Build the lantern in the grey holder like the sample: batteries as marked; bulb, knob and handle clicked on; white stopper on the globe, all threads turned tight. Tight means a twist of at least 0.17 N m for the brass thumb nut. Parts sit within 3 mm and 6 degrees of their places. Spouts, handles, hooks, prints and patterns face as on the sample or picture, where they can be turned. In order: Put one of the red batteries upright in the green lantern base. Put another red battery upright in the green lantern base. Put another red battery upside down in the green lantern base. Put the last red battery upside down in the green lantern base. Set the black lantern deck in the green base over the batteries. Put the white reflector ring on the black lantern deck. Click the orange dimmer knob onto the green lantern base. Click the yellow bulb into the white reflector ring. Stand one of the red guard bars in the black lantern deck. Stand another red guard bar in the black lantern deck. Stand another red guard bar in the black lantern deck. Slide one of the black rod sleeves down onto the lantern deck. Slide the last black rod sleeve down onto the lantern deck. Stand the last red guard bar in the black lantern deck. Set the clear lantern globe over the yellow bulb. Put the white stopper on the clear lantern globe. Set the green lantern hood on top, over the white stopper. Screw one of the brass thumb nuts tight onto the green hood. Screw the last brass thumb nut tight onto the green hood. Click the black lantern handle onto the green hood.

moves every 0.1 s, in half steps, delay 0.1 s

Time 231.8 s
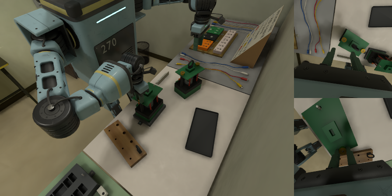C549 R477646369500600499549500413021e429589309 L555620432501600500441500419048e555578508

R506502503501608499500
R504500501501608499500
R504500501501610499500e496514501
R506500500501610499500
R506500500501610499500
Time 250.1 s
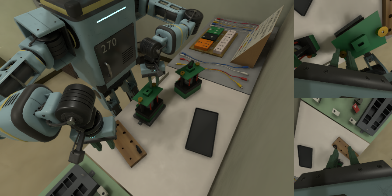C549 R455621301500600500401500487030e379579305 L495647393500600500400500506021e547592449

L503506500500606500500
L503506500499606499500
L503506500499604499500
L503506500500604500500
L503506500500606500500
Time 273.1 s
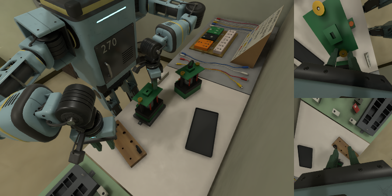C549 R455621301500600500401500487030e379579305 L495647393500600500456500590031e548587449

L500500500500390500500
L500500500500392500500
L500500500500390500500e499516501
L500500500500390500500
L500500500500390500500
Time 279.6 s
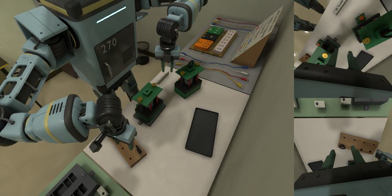C549 R466644313500600500411500545049e390590304 L516633406500600500600500492030e557568472

R521548527501536499500 L548486534500464500500e507488558
R521548524499534499504 L548486534500464500500e504486555
R521556524499534499500 L548486531500462500500
R518560521500532500500 L548486531500462500500
R511556514500520500500 L551484531500464500500
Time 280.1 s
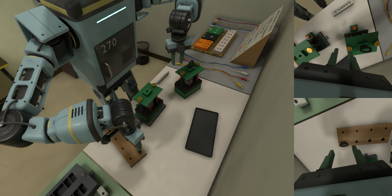C549 R472658320500600500430500572056e396598306 L529629415500600500596501526030e558566488

R504546507500510500500 L551484531500464500500
R501526504 L548484531501464499500
R500508500 L547486532501464499500
L550486532500462500500
L550486532500462500500
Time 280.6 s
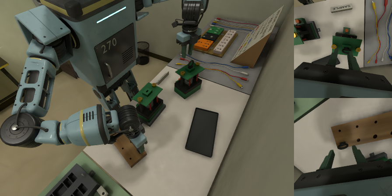C549 R473666321500600500436500576056e398601307 L542625424500600500582500557030e557565501

R500500500 L550484532500464500500e490492538
L547486530500466500500e492490534
L537488525500472500500
L526494517501480501500
L514494508501490499500
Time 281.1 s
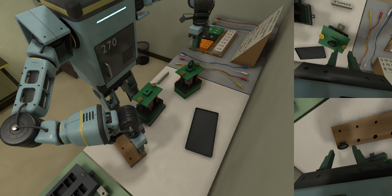C549 R473667321500600500435500576056e397601307 L554621432499600500561501579030e555564509

hold
hold
hold
R500514500
R500528500
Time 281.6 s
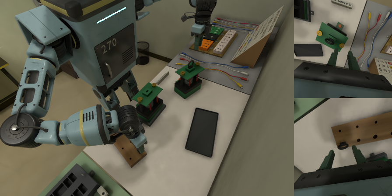C549 R473666321500600500435500576056e398601307 L555621432500600500559500581030e555564509

R500536500
R499534499
R499532501
R499530501e504504504
R500518500
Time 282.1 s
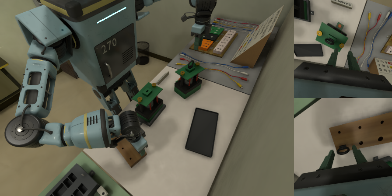C549 R473676321500600500435500576056e398605308 L555621432500600500559500581030e555564509

hold
hold
R500500500500500500460
R500498500500500500460
R500498500500500500460
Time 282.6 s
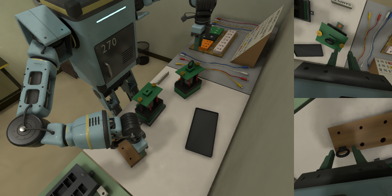C549 R473677321500600500435500576042e399604308 L555621432500600500559500581030e554564509

R500500500500500500490
R499500499500500500490
R500500500500500500490
R500500500
hold
hold
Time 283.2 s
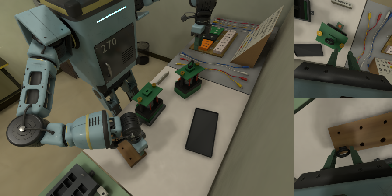C549 R473677321500600500435500576041e398604308 L555621432500600500559500581030e554564509

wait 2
R500478500
R501452501
R504424507500494500500
R506412517500486500500
R509414528500474500500
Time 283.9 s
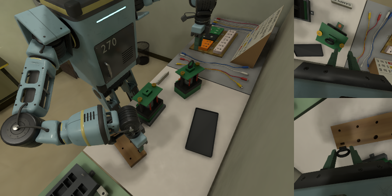C549 R474662323501600500432501573041e398600307 L555621432500600500559500581030e554564509

R509426540501466501500
R509442545501462501500
R509458545500460500500e527484496
R511468545500460500500
R511474545501462501500
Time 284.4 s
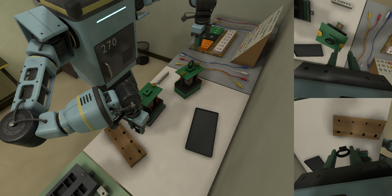C549 R476648334500600500411500545041e404595305 L555621432500600500559500581030e555564509

R511478545501462501500
R509480545500462500500
R509480545500462500500
R509482545500462500500
R510482544500462500500
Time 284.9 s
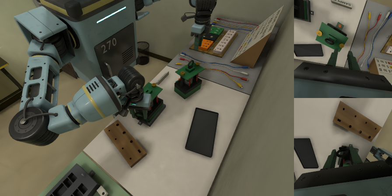C549 R478642346500600500401500511041e412595306 L555621432500600500559500581030e555564509

R510482544500462500500
R510482544500462500500
R509482545501462501500
R509480545500460500500
R511480545500460500500e541488510
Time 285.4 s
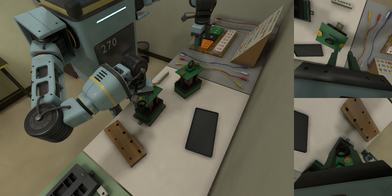C549 R481637358500600499403499475041e423594308 L555621432500600500559500581030e555564509

R511482545500462500500e542488511
R510482544501462499500e541490513
R509482545500462500500
R509480545500462500500
R509480545500462500500e542470514
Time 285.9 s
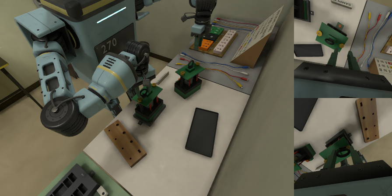C549 R483632370500600499419499442041e434591312 L555621432500600500559500581030e555564509

R510482544501462499500e540462514
R510486541501464499500
R507498538500468500500
R504516527500478500500
R503528514500488500500
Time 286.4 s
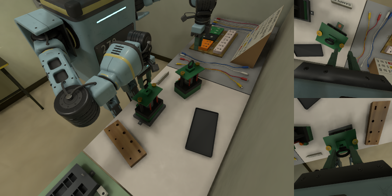C549 R485631380500600499440499420041e443587316 L555621432500600500559500581030e555564509

R501522504
hold
hold
hold
R501510501501502501500
R503520500
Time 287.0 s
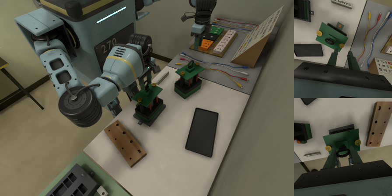C549 R485634381500600499441499419041e444589317 L555621432500600500559500581030e555564509

R503522500501502501500
R500518500
R500518500
R500520500
R500520500
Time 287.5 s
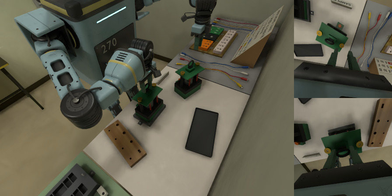C549 R486639381499600500440499420041e443592317 L555621432500600500559500581030e555564509

R499526499
R499526499
hold
hold
hold
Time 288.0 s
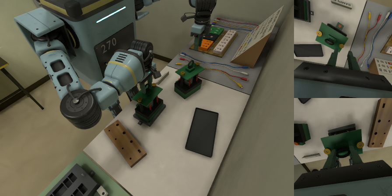C549 R486640381500600500440500420041e443592317 L555621432500600500559500581030e555564509

hold
hold
hold
hold
hold
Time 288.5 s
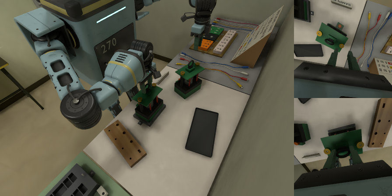C549 R486640381500600500440500420041e443592317 L555621432500600500559500581030e555564509

hold
hold
hold
hold
hold
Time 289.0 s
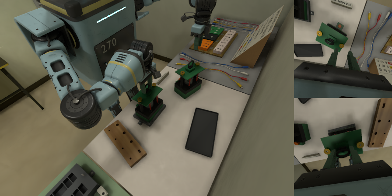C549 R486640381500600500440500420041e443592317 L555621432500600500559500581030e555564509

hold
hold
hold
hold
hold
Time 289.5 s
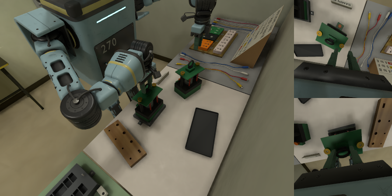C549 R486640381500600500440500420041e443592317 L555621432500600500559500581030e555564509

hold
hold
hold
hold
hold
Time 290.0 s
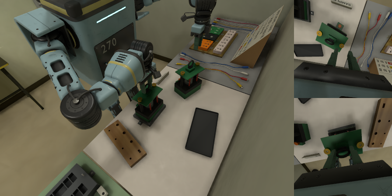C549 R486640381500600500440500420041e443592317 L555621432500600500559500581030e555564509

hold
R500512500 L501500499
R500504500
R500500500
R500498500
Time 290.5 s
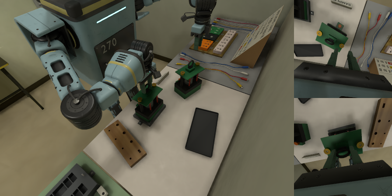C549 R486640381500600500440500420041e443593317 L555621432500600500559500581030e555564509

R500496500
hold
R500494500
hold
hold
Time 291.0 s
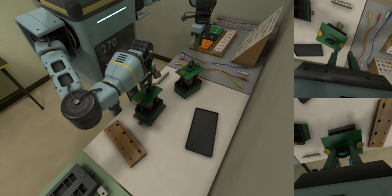C549 R486640381500600500440500420041e443593317 L555620432500600500559500581030e555564509

R500498500
R500502500499500501510
R500502500499500501508
hold
hold
